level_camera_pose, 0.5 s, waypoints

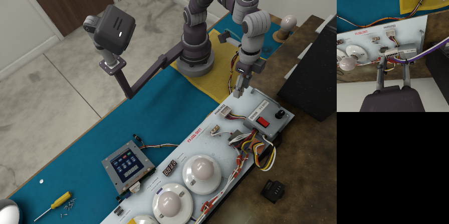R 146 471 300, 4 99 -13, 66 7 74, 31. Camera 1575, -10 89 45, 99 12 0
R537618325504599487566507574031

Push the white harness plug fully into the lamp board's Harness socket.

R531634326501600499569500572020
